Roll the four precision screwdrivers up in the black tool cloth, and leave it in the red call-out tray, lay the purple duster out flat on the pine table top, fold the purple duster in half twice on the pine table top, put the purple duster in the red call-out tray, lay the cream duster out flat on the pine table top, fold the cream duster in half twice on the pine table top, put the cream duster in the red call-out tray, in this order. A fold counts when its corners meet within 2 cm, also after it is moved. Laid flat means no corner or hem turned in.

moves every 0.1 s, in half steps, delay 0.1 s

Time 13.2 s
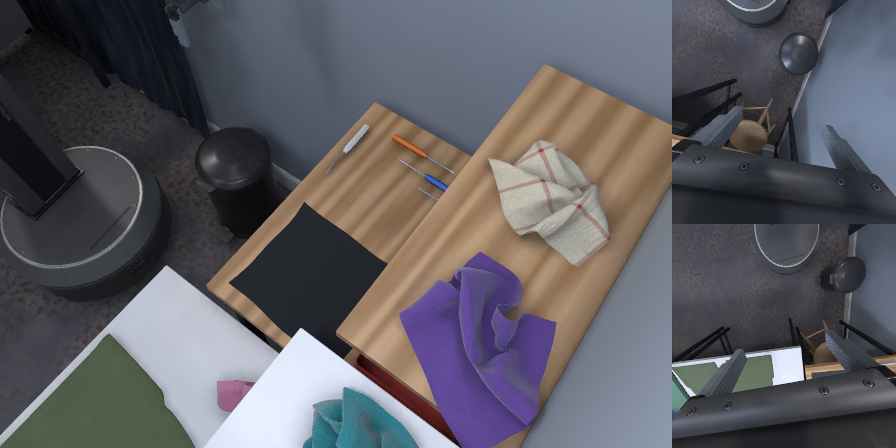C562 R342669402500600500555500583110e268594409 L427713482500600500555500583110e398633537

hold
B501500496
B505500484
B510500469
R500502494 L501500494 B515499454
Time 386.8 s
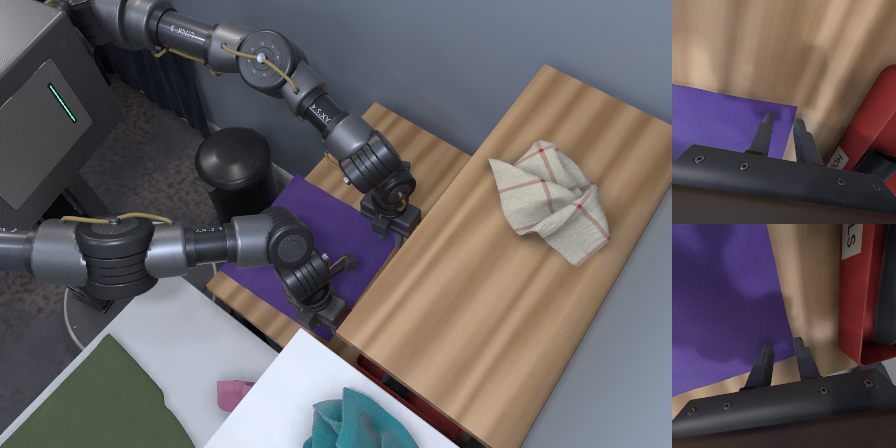C562 R491765333516598489581481444029e420680334 L524765380507600495582491443028e471680420

R501504494499504498500 L506502491
R502504492 L509502490499504498500
R502504492499504498500 L509502488497504497500
R502504490499504498500 L508502485497504497500
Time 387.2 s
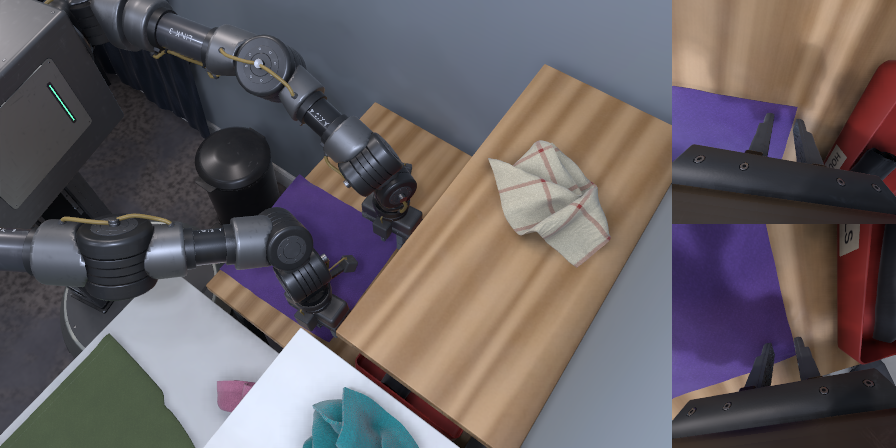C562 R491765332517598488579480442029e420680334 L525765378509599494580489442028e471680419

R504504491499504498500 L509502488497504497500
R504504491499504498500 L509502488497504495500
R502504490499504498500 L509502488497504495500
R502504490 L507502487
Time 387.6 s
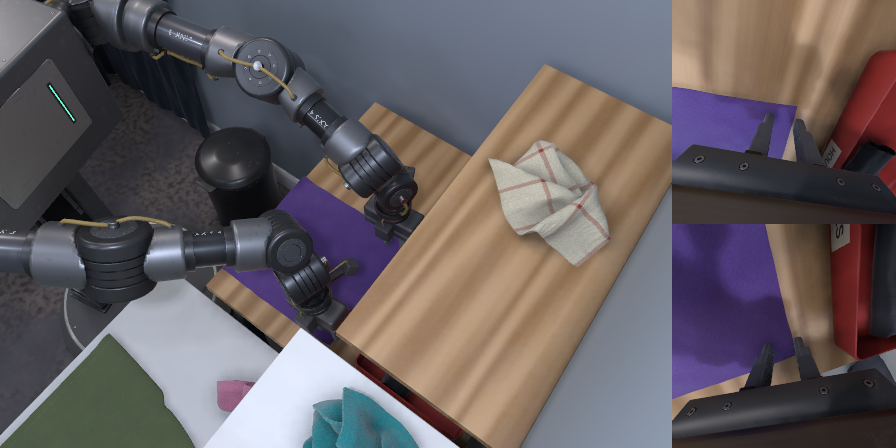C562 R492765331517598487577478440029e420680333 L526765376511599492579486440028e470681418

R505504489497500497500 L507502487499502498500
R507504489 L505502489497500497500
R507502489 L505500489497500497500
R506492493 L504492493
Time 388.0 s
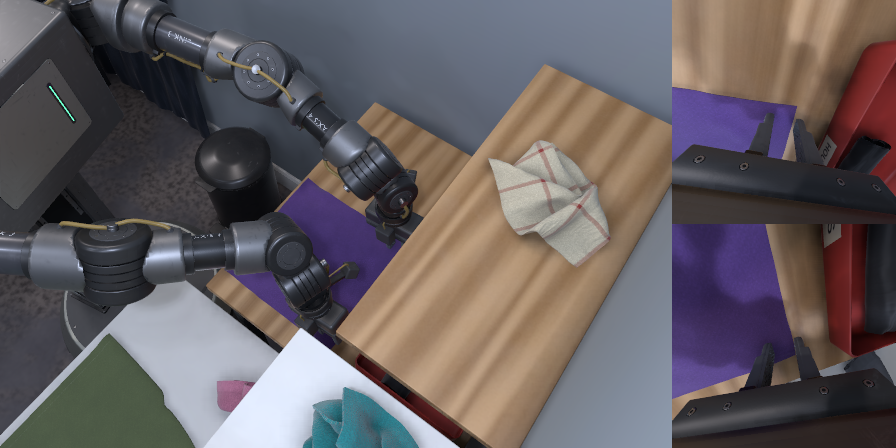C562 R492765329519597486577477440029e420680333 L527765374513599490578483440028e470681417

R503482497 L503482497
R500474498 L500472498
R498474500 L500472500
R498482500 L500482502
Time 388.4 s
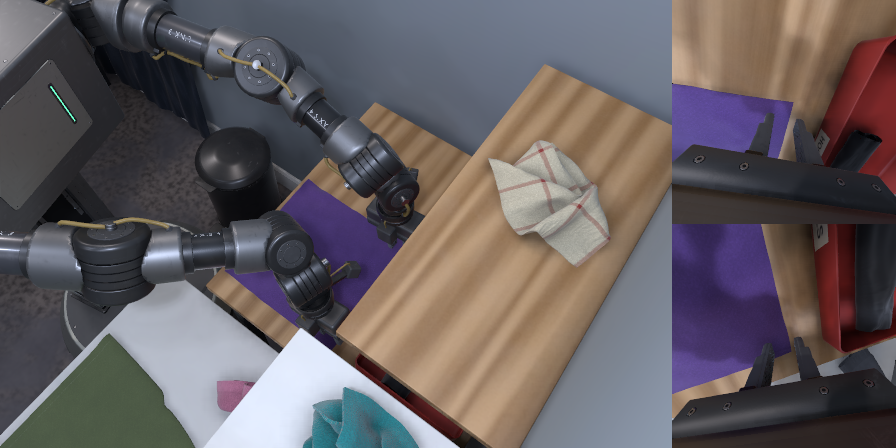C562 R493760328519597486577476440029e420677331 L528761373513599489578483439028e470678417

R500492500 L500494502
hold
hold
hold
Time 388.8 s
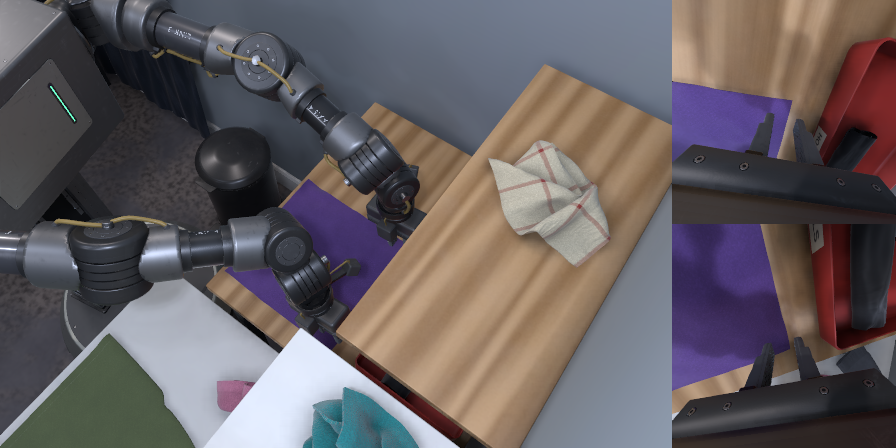C562 R493760328519597486577476440029e420677331 L528760373513599489578483440028e470678418

hold
hold
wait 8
R498508501 L500508502502500500500
R494516500503500503500 L497516505503500503500
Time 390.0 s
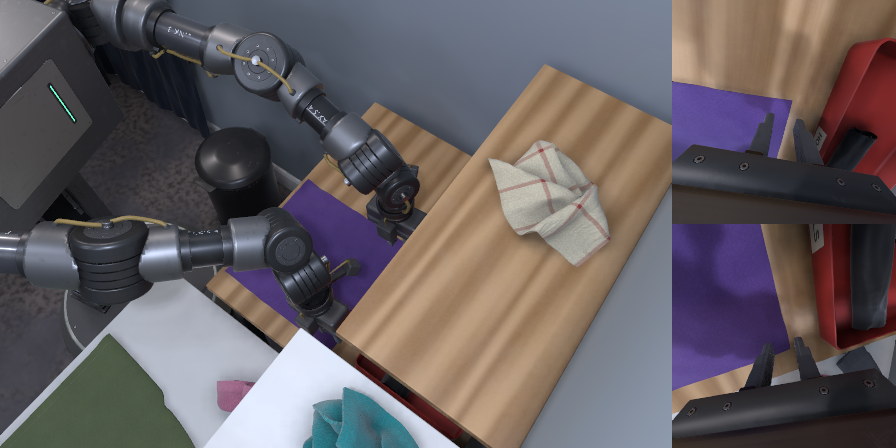C562 R493760328519597486577476440029e420677331 L528760373513599490578483440028e470678418

R492522500505500505500 L495522505505500505500
R494520500503502505500 L495520503505500505500
R495516503 L498514501
R498510501501500502500 L498510501
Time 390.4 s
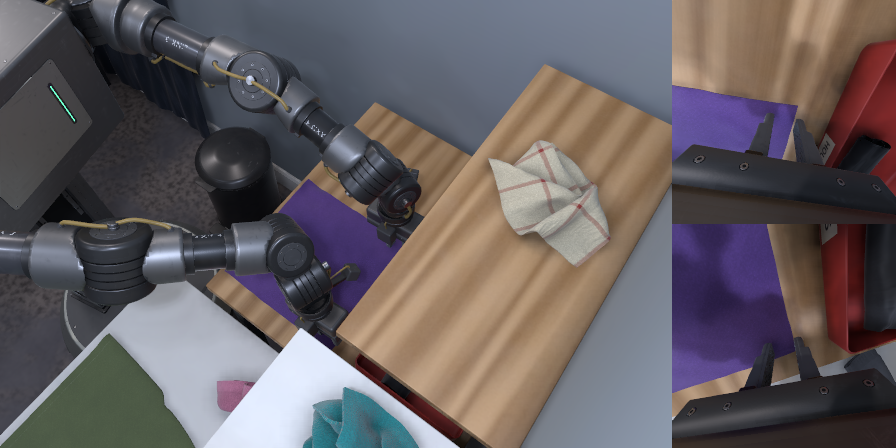C562 R491764328516598488577480439029e420680333 L527764374510599493578488439028e467683413

R500508502 L500506502
R500508502 L498506501
R493506504501500502500 L495504505501500502500e504494507
R488506507505500505500 L490504508503500505500e504492507
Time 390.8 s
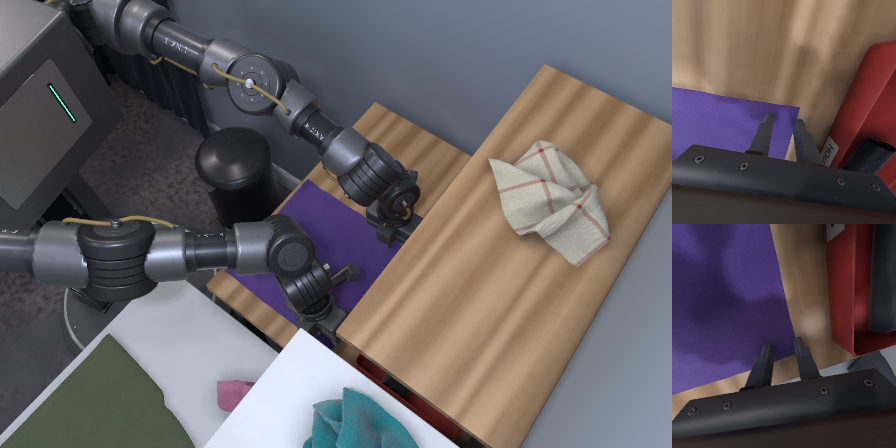C562 R491765329515598488577481439029e420681334 L527765374510599493578487439028e467683413

R485506511506500508500 L487506511505500505500e503494505
R484506513508500510500 L484506513505500505500e503498503
R484508513508500510500 L484506513504500507500
R486508513506500508500 L484506513502500507500
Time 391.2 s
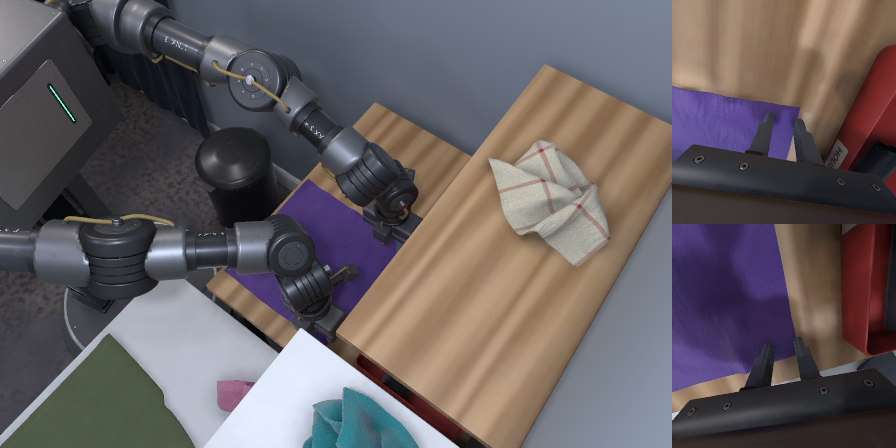C562 R488765331509599493578489438029e420682336 L524765377506600496579493439028e468682414

R484506513506500508500 L485506511503500505500
R484506513508500510500 L484506513505500505500
R486506513508500510500 L484506513504500507500
R487506511506500508500 L485506511505500505500
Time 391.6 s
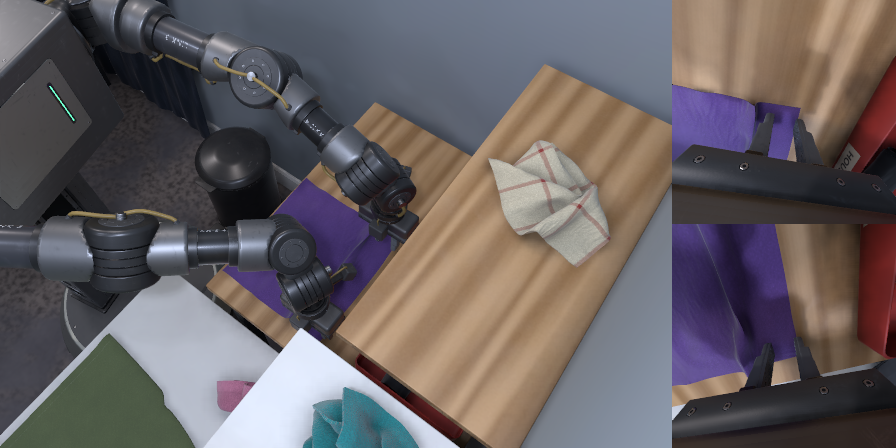C562 R485766333503600498578497438029e421684339 L521766379502600499579497439028e468681415

R490506508 L490504508503500503500
R495504503501500502497 L495504503
hold
hold
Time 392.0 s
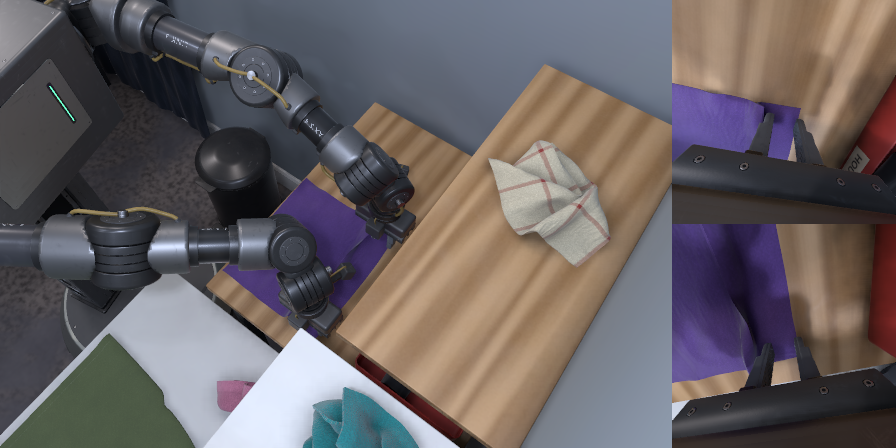C562 R484766334501600500579499438029e421684338 L520766380501600500579499439028e469681415

hold
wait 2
R500504500500500500496 L500504500500500502495
hold
L500504500500500500500
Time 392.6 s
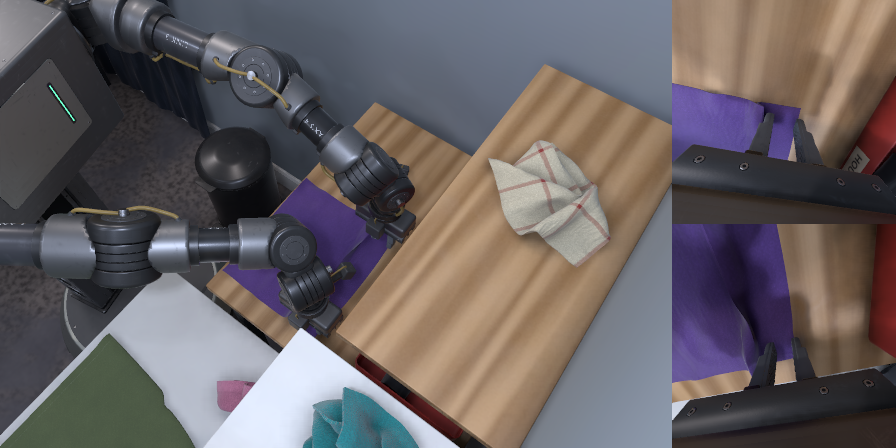C562 R484766334500600500579499438022e421684339 L519766380501600500579500439028e468681415

hold
hold
hold
R500504498500500500497 L500504498500500500497
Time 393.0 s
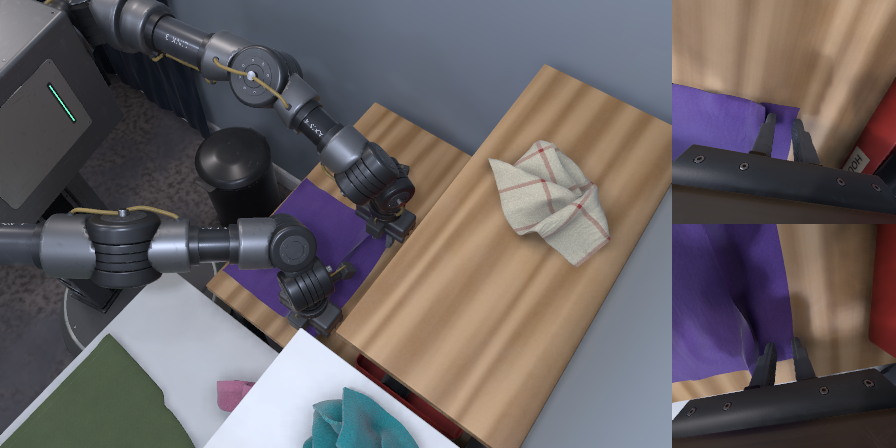C562 R484766334500600500579499438022e421684339 L519766380501600500579500439023e469681415

hold
hold
hold
R502504500500500500496 L500504500500500500496
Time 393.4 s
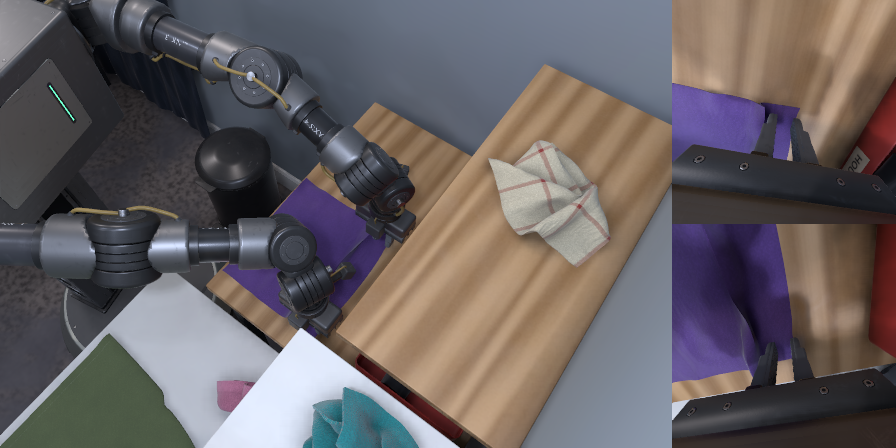C562 R484766334500600500579499438019e421684339 L519766380501600500579500439020e468681415

hold
hold
hold
R500504498500500500497 L502504499500500500497
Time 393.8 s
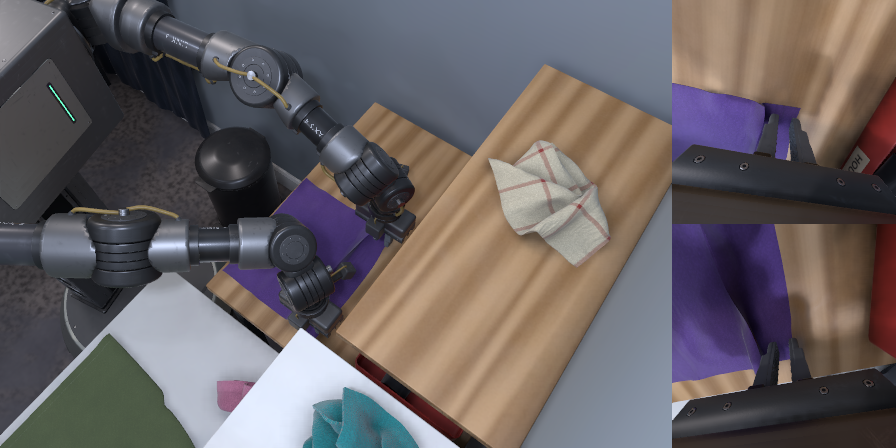C562 R484766334500600500579499438015e421684339 L519766380501600500579500439016e469681415

L502504499500500500497
hold
L500504500
R500504498500500500497 L500504500500502500496
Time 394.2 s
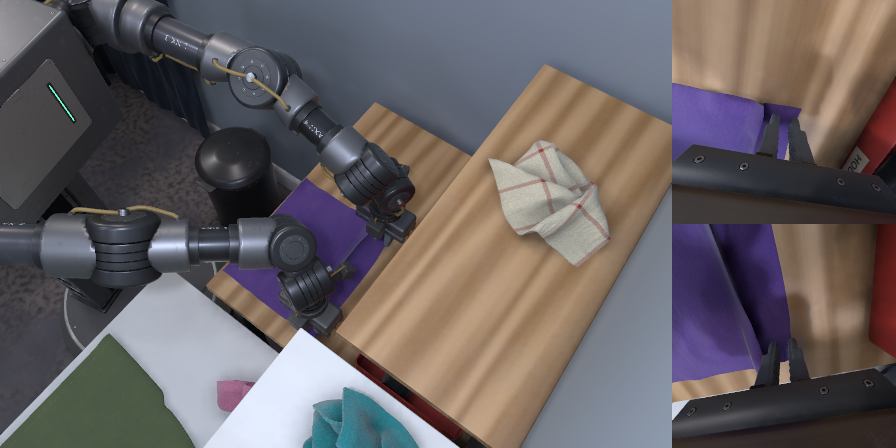C562 R484766334500600500579500438013e421684339 L520766380501600500579500439014e468681415

R500504498500500500497
L500504498500500500500
hold
R500504500500500500497 L500504500500500500497
R500504500500500500497 L500504500500500500506
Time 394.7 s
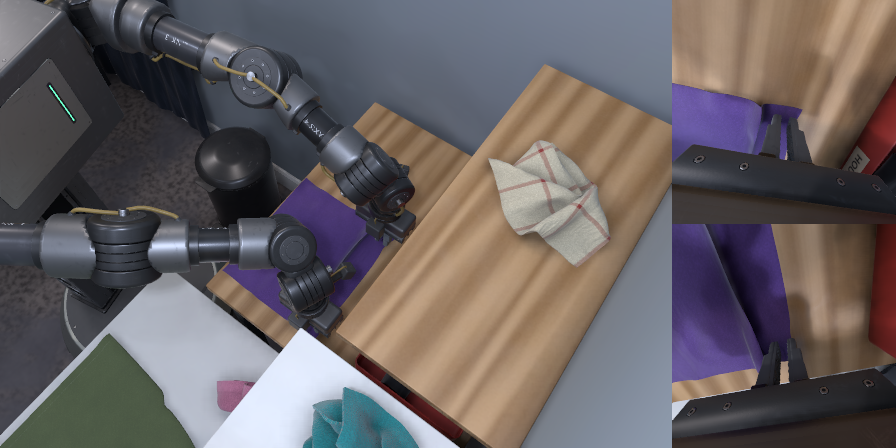C562 R484766334500600500579499438010e421684339 L519766380501600500579499439004e468681415

hold
hold
R500504498500500500497 L500504500500500500497
hold
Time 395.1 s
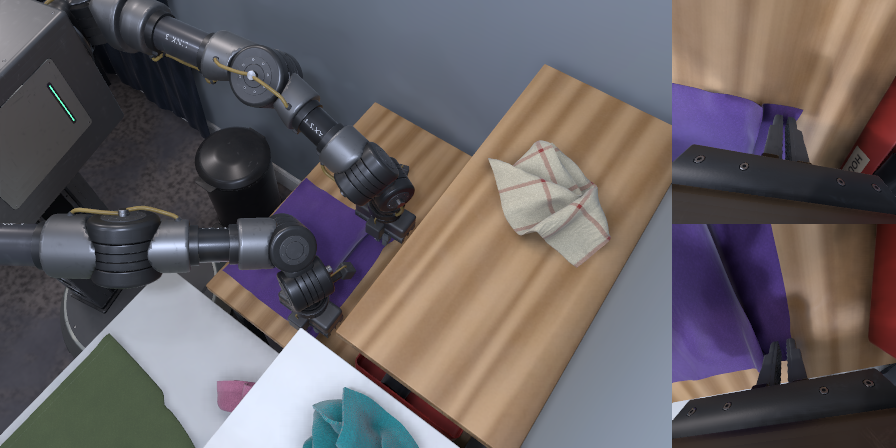C562 R484766334501600500579499438009e421684339 L519766380501600500579499439006e469681415

hold
L500504498500500502506
hold
hold
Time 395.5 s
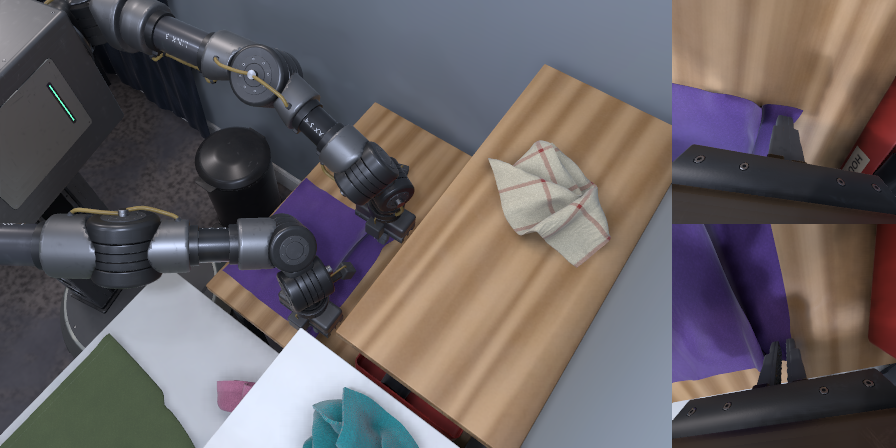C562 R484766334501600500579499438009e421684339 L519766380500600500579500439001e468681415

hold
hold
hold
L500504500500500500497
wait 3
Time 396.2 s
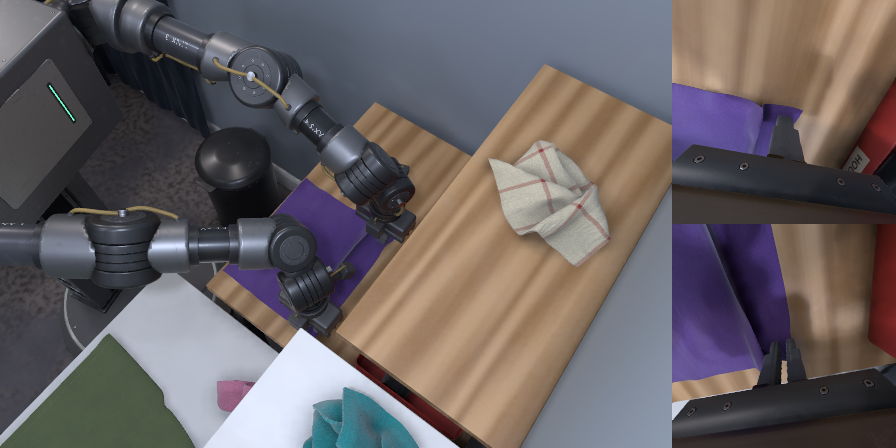C562 R484766334501600500579499438009e421684339 L519766380500600500579500439000e468681415

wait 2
R505504495499500498504 L505504495499500498500
R511506490497500495500 L511504490
R513506489495500495500 L515506489497502497500
R514506487495500495500 L516506487497502497500
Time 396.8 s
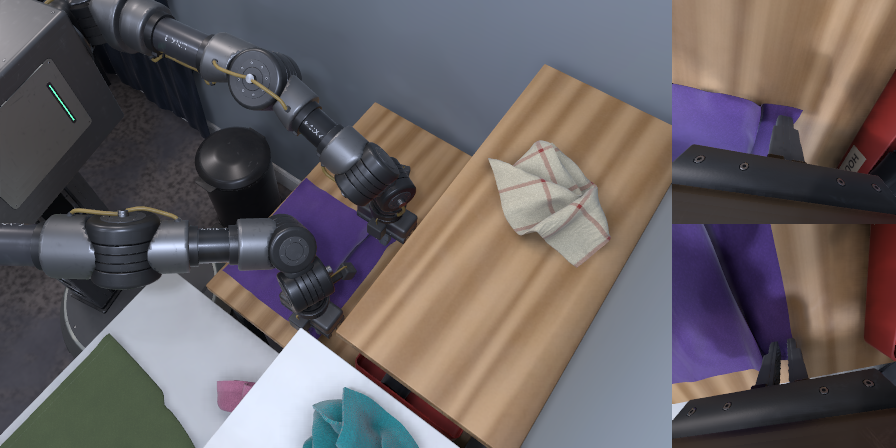C562 R485766333503600498579496438013e421684339 L521766379502600499579498438000e468682413

R516506487495500495496 L515506489497500495500
R516506487496502493506 L516506487497500495515
R511502490 L511500490
R505496495499500498520 L505494495500500500530
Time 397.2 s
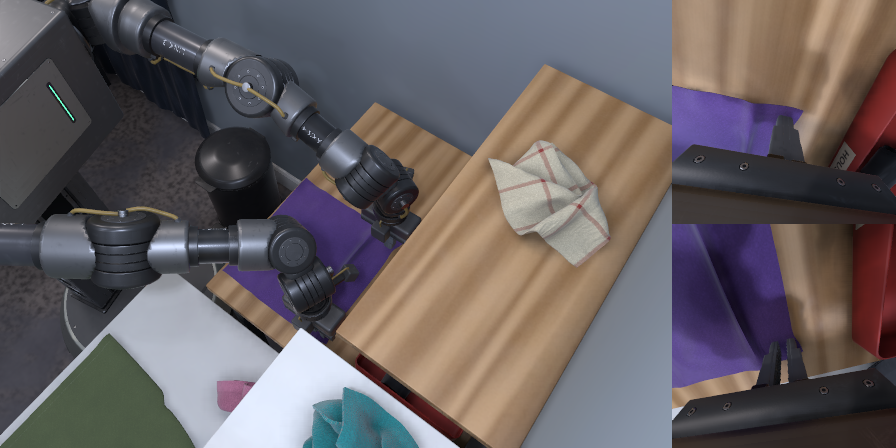C562 R487766331506600495578492438017e421684339 L523766377504600497579495438000e467683412

R502490499 L502488499500500500500
R500486502500500500510 L500484500500500500518
R495484505501500502500 L495484505
R490488508503500505510 L488488507501500502510
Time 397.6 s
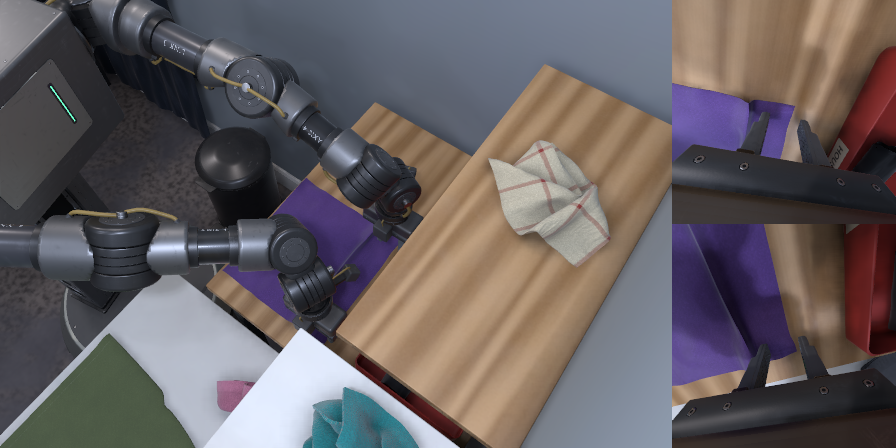C562 R487763331506600496578493438040e421682338 L523763377504600497579495438040e467681412

R489492510505500505500 L489490510503500505500
R487492511505500505510 L489492510503500505510
R485492509504500507500 L487492509503500503500
R487490509504500507500e500486500 L487492509503500503500
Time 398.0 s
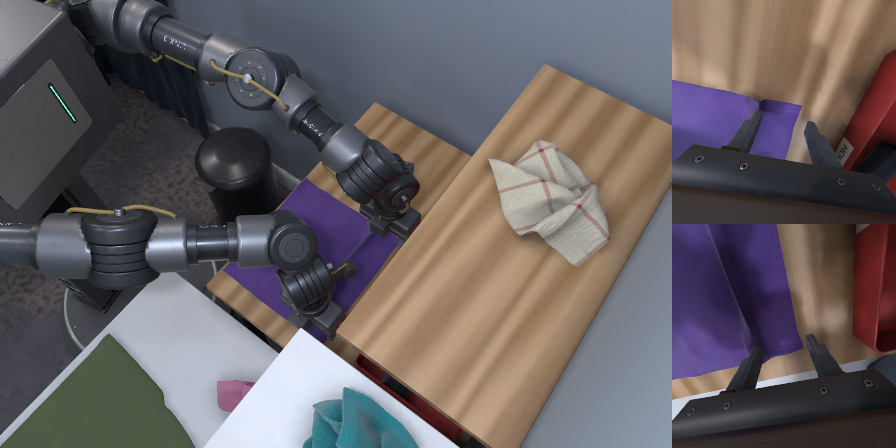C562 R485762333503600498578497438060e421681338 L521762379502600499579498438060e467680413

R492494508e501488496 L490494508
R496498501502500500500e500496492
Re499502496
hold
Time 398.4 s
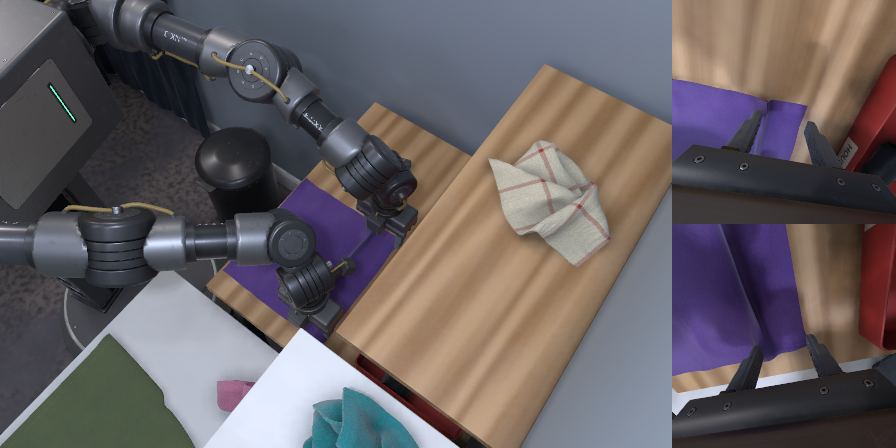C562 R484761334500600500578500438060e421679337 L520761380500600500579500438060e468678415

L500500500
R500504502500500500503 L500504502500500500503
R498510501 L498512501
R497518503 L495518503500500500504
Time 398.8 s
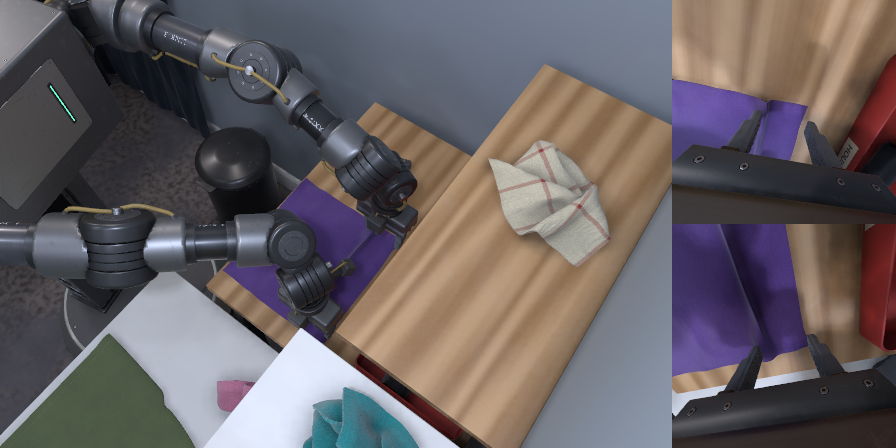C562 R484762334500600500579500438063e421679337 L520762380500600500579500438063e468678415

R495520503 L493520502
R497518503 L495518503
R498510501 L497514503
R500508500 L500508502
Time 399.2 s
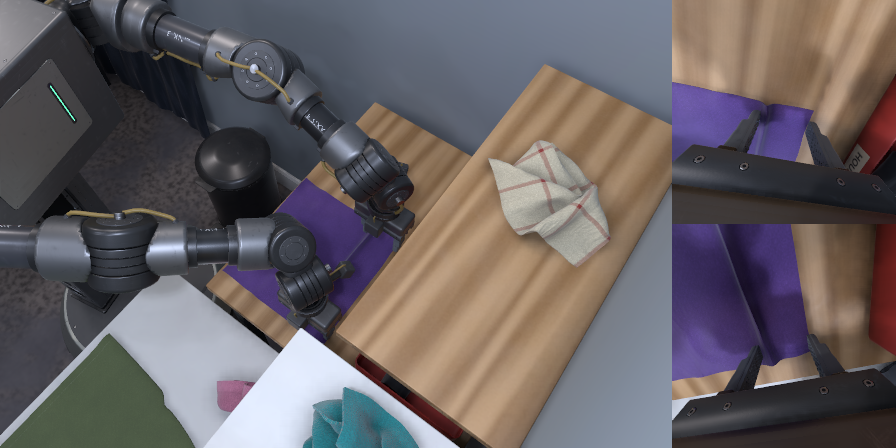C562 R483765335500600500579500438063e420681336 L519765381500600500579500438064e469679416

R500508500 L500506500
R500506500 L500506500
hold
R500504500
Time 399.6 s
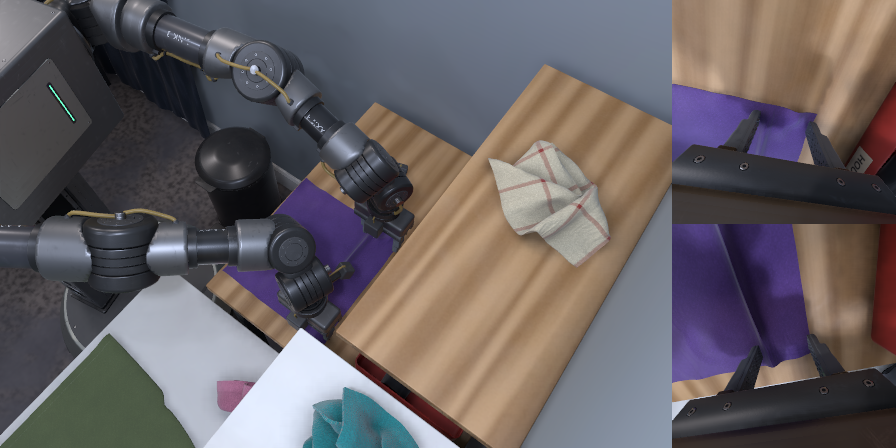C562 R483766335500600500578500438063e420682337 L519766381501600500579500438064e469680417

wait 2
R500504500500500502495 L500504500500500502494
hold
R500504500500500500500
hold
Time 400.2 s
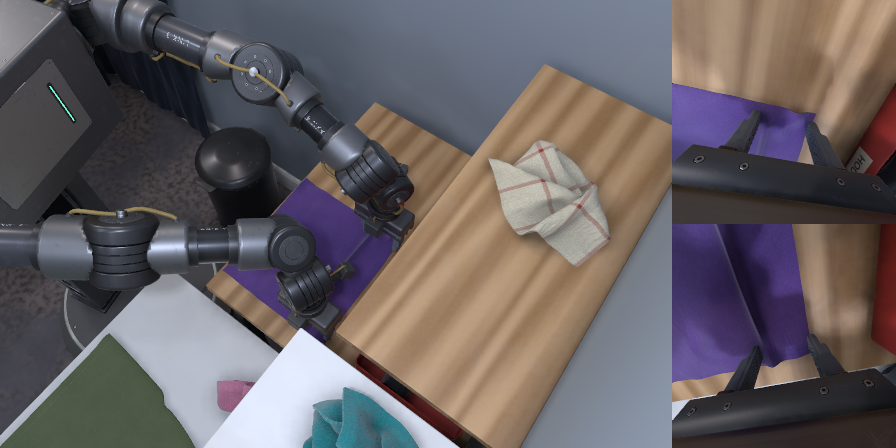C562 R483766335500600500578500438063e421683338 L519766381500600500579500438058e469681416

hold
hold
R500504500500500500495 L500504500500500500495
hold
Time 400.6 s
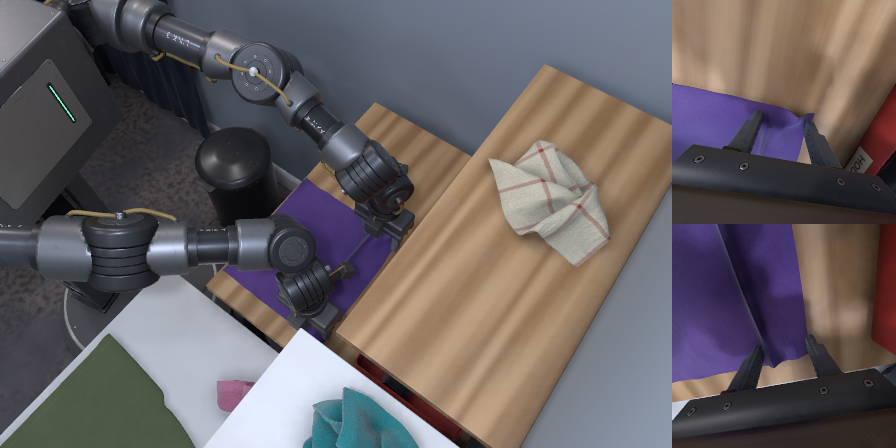C562 R483766335500600500578500438053e421682337 L519766381500600500579500438053e469680416

hold
hold
R500504500500500500494 L500504500500502500495
hold
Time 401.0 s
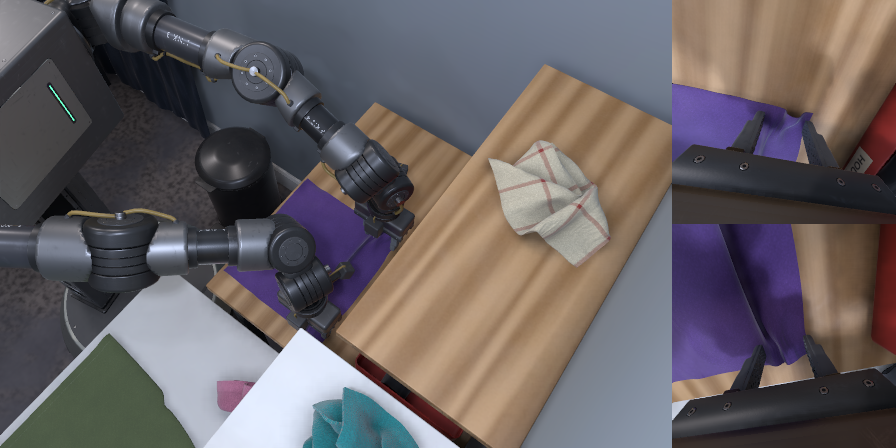C562 R483766335500600500578500438048e420682337 L519766381500600500579500438048e469680416

L500504498500500500500
hold
R500504500500500502496 L500504500500500500495
hold
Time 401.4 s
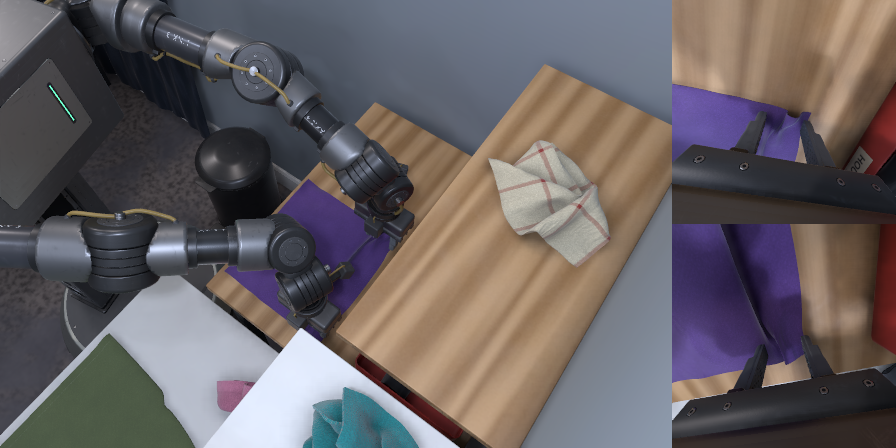C562 R483766335500600500578500438044e421682337 L519766381500600500579500438043e469680416

hold
hold
R500504500502500500494 L500504500500500500495
hold
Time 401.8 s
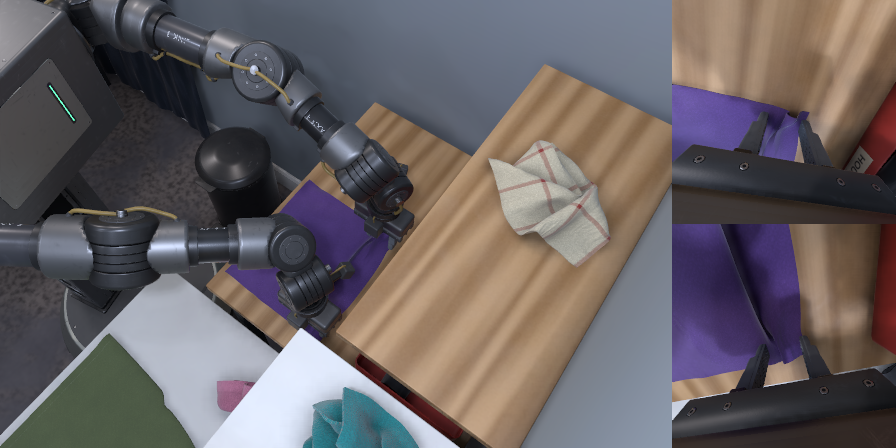C562 R483766335500600500578500438038e421683338 L519766381500600500579500438038e469680417

hold
hold
R500504500500500500496 L500504500500500500494
hold
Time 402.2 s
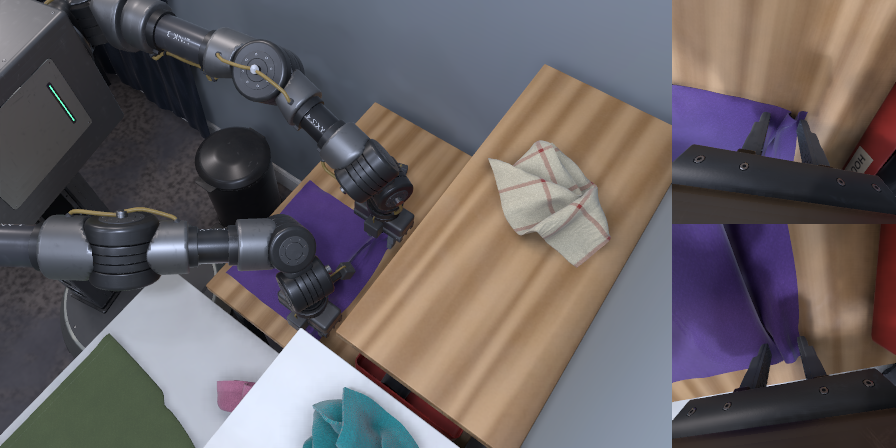C562 R483766335500600500578500438034e421683338 L519766381500600500579500438032e470680417

hold
hold
R500504500500500500494 L502504499500500500496
hold
hold
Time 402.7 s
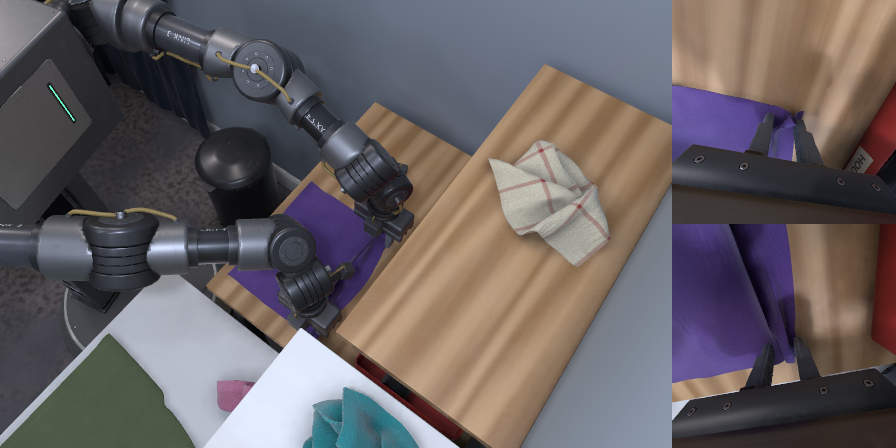C562 R483766335500600500578500438028e421682337 L519766381500600500579499438028e469680417

L500504500
R500504500500500500495 L500504500500500500494
hold
hold
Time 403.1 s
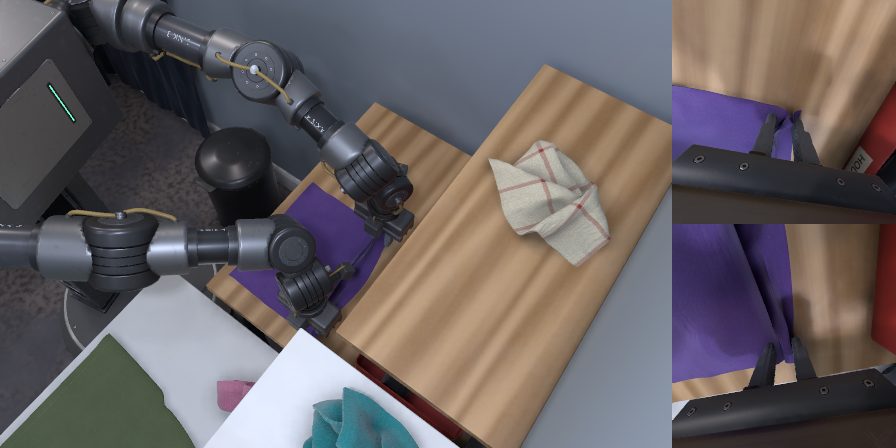C562 R483766335500600500578500438023e421682337 L519766381501600500579499438023e469680417

hold
R500504500500498500495 L500504500500500500495
hold
hold
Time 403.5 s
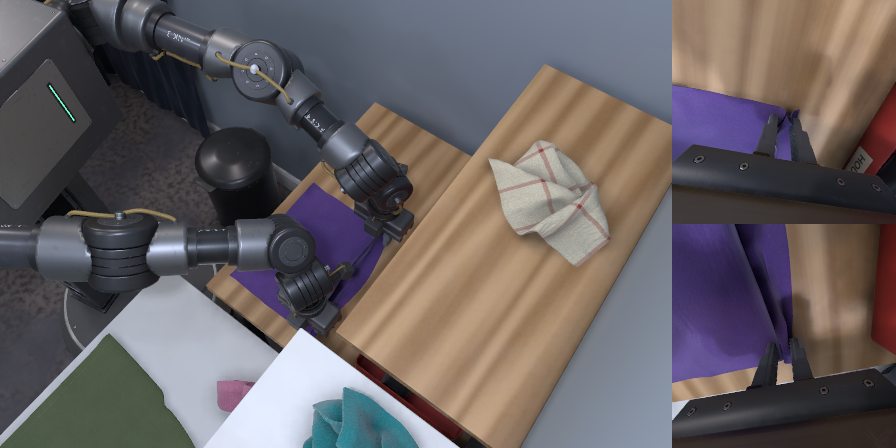C562 R483766335500600500579500438018e420682337 L519766381501600500579499438018e470680417

hold
R500504500500500502495 L500504500500500502495
hold
hold
hold
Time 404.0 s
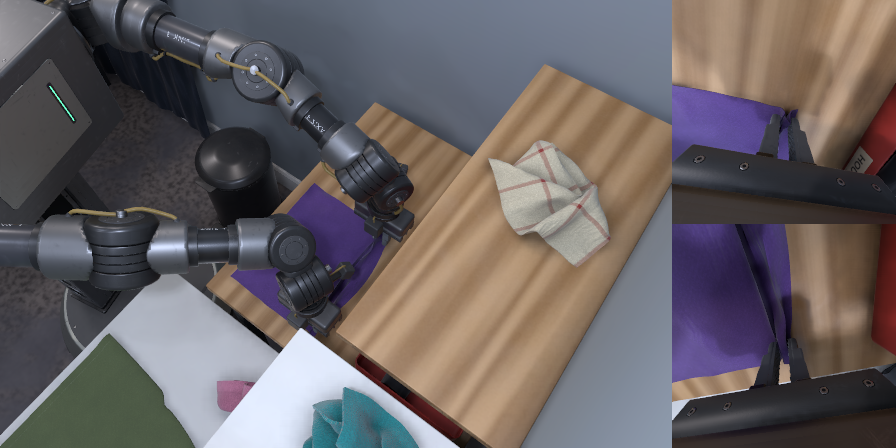C562 R483766335500600500579500438013e421683338 L519766381500600500579500438013e469680417

R500504500502500500496 L500504498500500500496
hold
hold
L500504500
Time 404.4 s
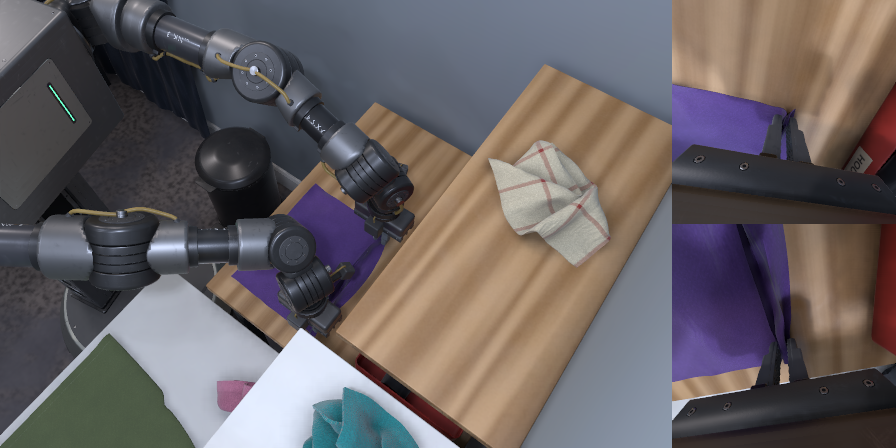C562 R483766335500600500579501438011e421683338 L519766381500600500579500438008e469680416

R500504500500500500497 L500504500500502500497
R500504500500500500497
R500504500500500500497 L500504500500500500503
R500504500500500500497
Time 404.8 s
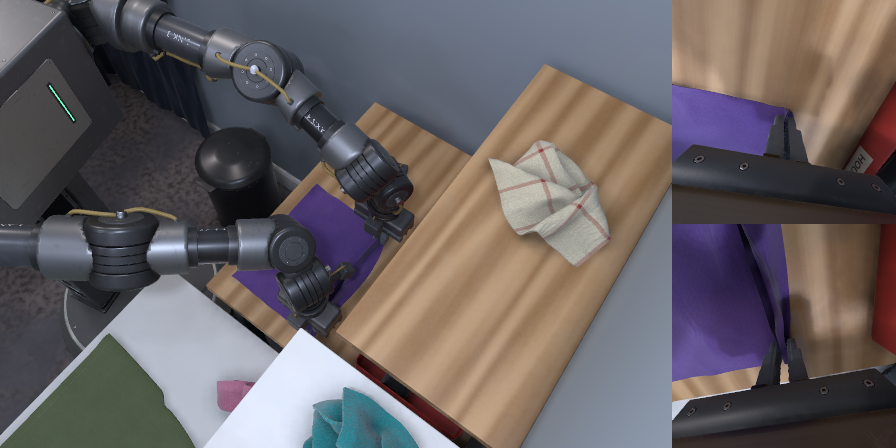C562 R483766335500600500579500438010e421682337 L519766381500600500578500438004e469680417

R500504500500500500497
hold
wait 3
L500504500502500500497
hold
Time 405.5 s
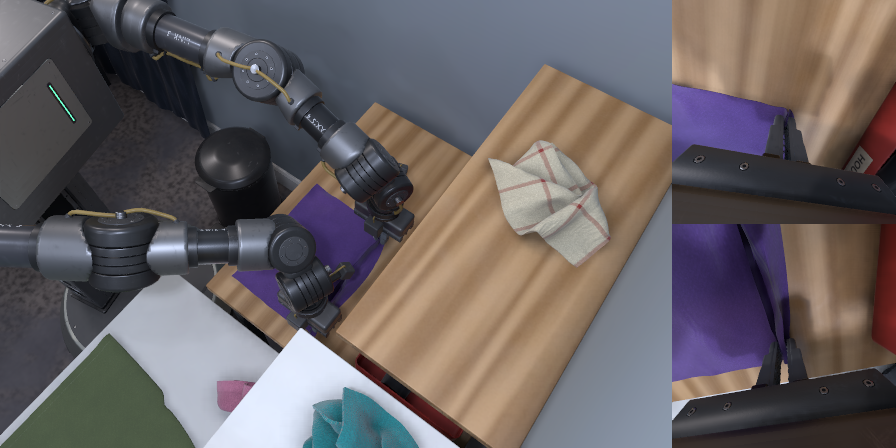C562 R483766335500600500578500438010e421682337 L519766381500600500579500438004e469680416

hold
L500504500500500500504
hold
hold
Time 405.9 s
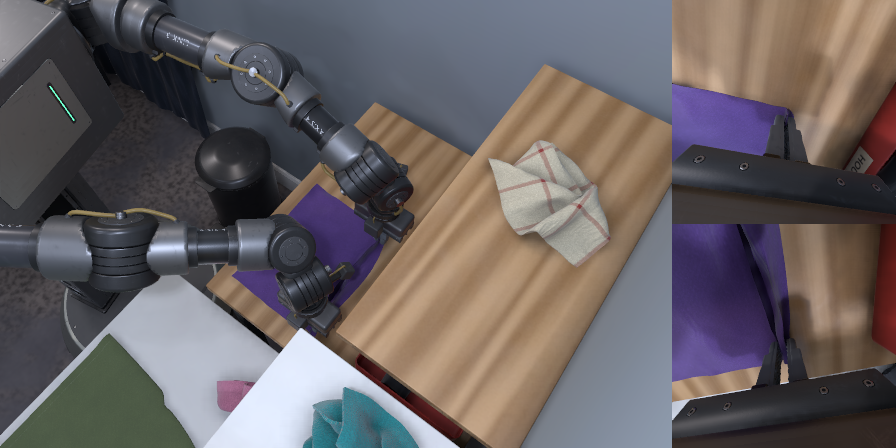C562 R483766335500600500578500438010e421682337 L519766381500600500579500438003e469680416

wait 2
R502500500 L500502500
R500498500 L500498500500500502500
R500494502500498500497 L500494502
R498488501 L498490501
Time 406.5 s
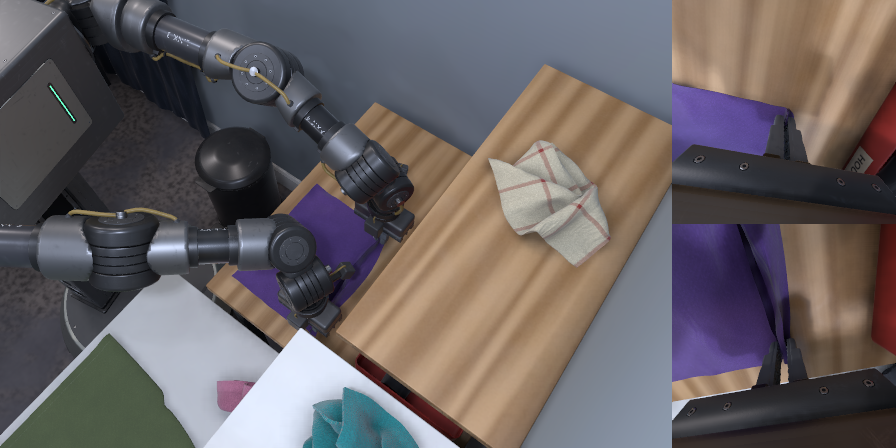C562 R483766335500600500579500438010e421682337 L519766381500600500579500438003e469680416

R495484503497500497500 L495484505499500498500
R493478504495500495500 L492478506495500495500
R492474506495500495500 L492474508495500495500
R490472508495500495500 L490472508495500495500
